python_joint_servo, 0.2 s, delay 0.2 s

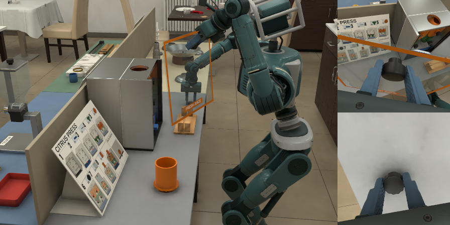R joints 99 71 -123 106 -95 65 -56, 403 -378 780, 1 0 -100, 100 2 1, 30. L joints 150 75 -82 91 -65 105 3, 343 388 1324, 66 -36 -67, -48 -88 -1, 35. Torso joints 329. Base. Camera 251 1732 1685, 12 -90 -41, -99 -13 -1
right.servo_j([1.736, 1.247, -2.153, 1.855, -1.652, 1.138, -0.979])
right.gripper.move(0.030)
left.servo_j([2.619, 1.316, -1.435, 1.594, -1.127, 1.837, 0.061])
left.gripper.move(0.035)
torso.move(0.329)
base.move(0.000, 0.000, 0.000)

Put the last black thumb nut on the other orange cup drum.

right.servo_j([1.800, 1.278, -2.087, 2.044, -1.834, 1.104, -0.907])
right.gripper.move(0.000)
left.servo_j([2.621, 1.315, -1.433, 1.593, -1.127, 1.836, 0.061])
left.gripper.move(0.000)
